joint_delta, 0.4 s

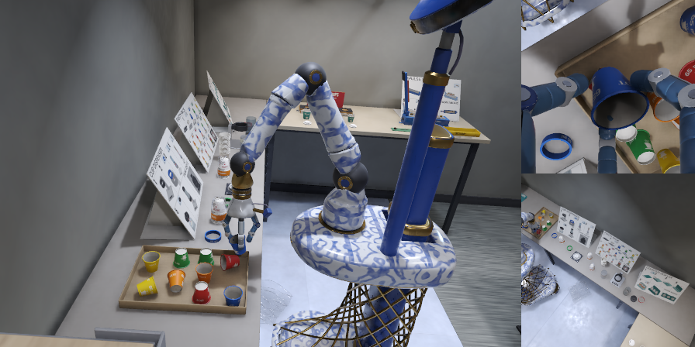R joints 28 26 47 127 -14 34 -5, 396 124 116, -3 18 -98, 84 54 7, 46, tips 0 -29 146, 28 15 146, -28 15 146. Torso joints 545. Base. Camera 359 1110 877, -1 -89 -46, -100 -3 7

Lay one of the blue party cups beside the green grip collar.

R609539478452584620533485t500500500i496499500m503500499 T501 B500500500
